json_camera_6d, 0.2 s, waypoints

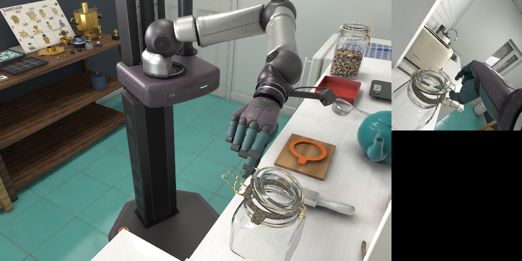R 97 70 569, -29 95 9, -35 -2 -94, 19, tips 15 22 124, 15 70 125, 6 43 74, -10 40 66, -21 39 60. Base. Camera 543, 0 -84 -54
{"arm": {"position": [0.097, 0.070, 0.569], "rotation": [0.892, 0.303, -0.336, -0.347, -0.018, -0.938], "gripper": 0.019, "thumb": [0.015, 0.022, 0.124], "index": [0.015, 0.070, 0.125], "middle": [0.006, 0.043, 0.074], "ring": [-0.010, 0.040, 0.066], "little": [-0.021, 0.039, 0.060]}, "base": [0.000, 0.000, 0.000]}

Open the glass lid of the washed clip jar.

{"arm": {"position": [0.112, 0.050, 0.544], "rotation": [0.992, 0.054, -0.114, -0.115, 0.009, -0.993], "gripper": 0.017, "thumb": [0.015, 0.025, 0.124], "index": [0.015, 0.070, 0.125], "middle": [0.006, 0.043, 0.074], "ring": [-0.010, 0.040, 0.065], "little": [-0.021, 0.039, 0.060]}, "base": [0.000, -0.001, 0.000]}
